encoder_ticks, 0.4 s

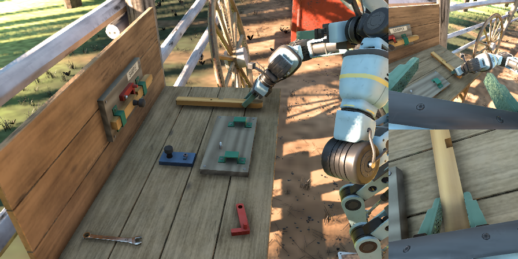R joints 89 43 -68 122 -146 93 76, 548 -200 34, 63 -10 -77, -15 -99 0, 35. L joints 111 44 -12 137 -85 86 32, 347 144 438, 57 -77 -29, -82 -56 -12, 110. Torso joints 389. Base. Camera 535 1190 812, 14 -83 -54, -99 -11 -9
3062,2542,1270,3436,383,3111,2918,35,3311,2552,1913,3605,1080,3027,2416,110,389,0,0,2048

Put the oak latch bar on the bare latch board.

3089,2685,1339,3470,551,2948,2675,0,3310,2553,1914,3605,1080,3027,2416,110,390,0,0,2048
